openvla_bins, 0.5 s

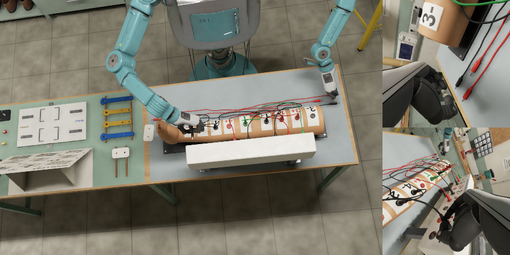R 8 25 1626, 15 65 75, 99 -11 -10, 1, tips 18 34 107, 18 57 108, 7 44 66. L 645 -169 1819, 56 23 80, -6 -94 32, 8, tips 17 -31 106, 18 -63 108, 6 -43 74. Base. Camera 1808, -13 -31 -94

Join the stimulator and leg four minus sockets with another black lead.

131 145 171 142 125 124 0 128 128 128 128 128 128 128 128 128 128 128 128 128 128 128 20 128 128 128 128 128 128 128 128 128 128 128 128
